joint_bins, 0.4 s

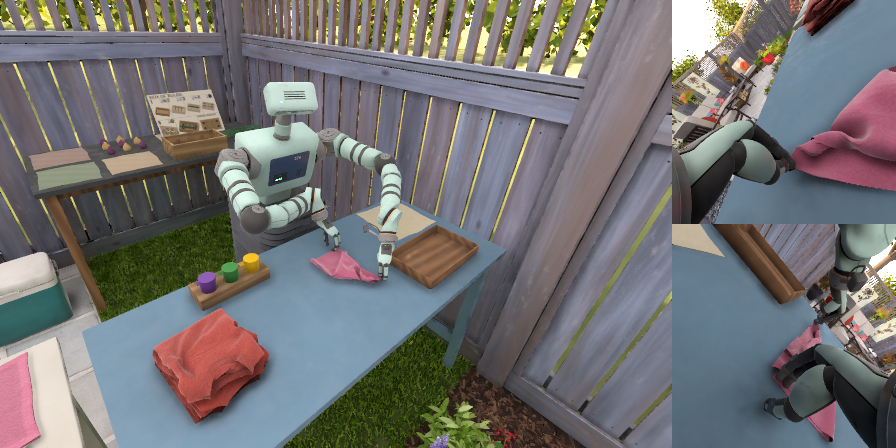R joints 88 36 -84 126 75 -116 144, 429 -8 15, 0 0 -100, 100 8 0, 25, tips 12 20 104, 18 58 105, 3 58 105. L joints 99 34 -89 63 103 -41 17, 682 3 32, 2 -2 -100, -70 71 -3, 0, tips 9 -45 100, 15 -40 103, 2 -46 106. Torso joints 142. Base. Camera 1219 -703 775, -63 57 -53, 65 76 4

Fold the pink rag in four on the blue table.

127 130 132 120 123 138 114 80 128 128 128 128 128 128 128 128 128 128 128 128 128 128 128 128 0 128 128 128 128 128 128 128 128 128 128 128 128 128
